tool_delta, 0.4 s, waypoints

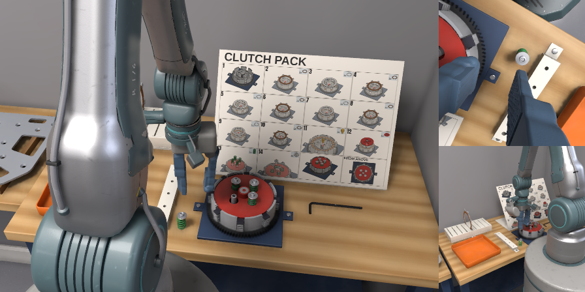R -66 638 638, -1 100 -1, -100 -1 -6, 34. Camera 754, 0 64 77, 100 0 0

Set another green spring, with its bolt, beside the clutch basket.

R459415510496502438500
